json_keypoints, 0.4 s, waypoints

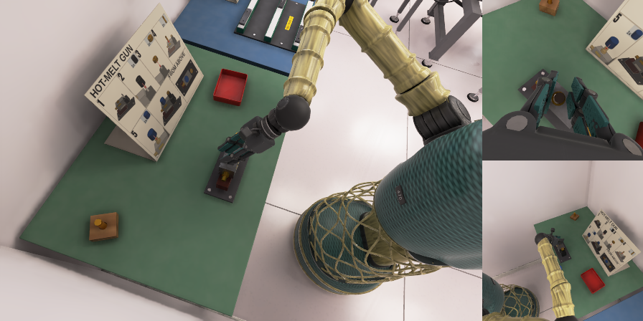R 759 -91 132, 62 11 -77, 19 -98 0, 28. Camera 808 286 825, -11 -46 -88, -99 1 12
{"arm": {"points": [684.1, -105.2, 225.1, 754.5, -68.1, 132.2, 763.3, -114.8, 132.4]}}

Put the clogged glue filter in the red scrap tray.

{"arm": {"points": [683.6, -104.7, 230.7, 756.6, -81.1, 137.8, 760.3, -100.8, 137.9]}}
